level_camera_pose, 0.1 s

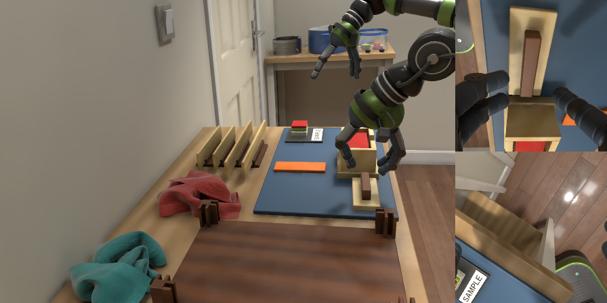R 300 290 1271, -20 97 13, 91 13 40, 126, tips 0 -75 146, 12 74 147, -12 74 147. L 235 344 739, -3 97 25, -97 -9 22, 39, tips 0 28 145, 12 -28 147, -12 -27 147. Base. Camera 427, -3 37 93, 100 9 0
R575573568480597513591513540126t500500500i500500500m500500500 L559586435497597525403491522039t500500500i500500500m500500500 B500500500

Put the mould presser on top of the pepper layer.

R575572568480597513591513540126 L559592434497597525403491522031t500496500i500505500m500505500
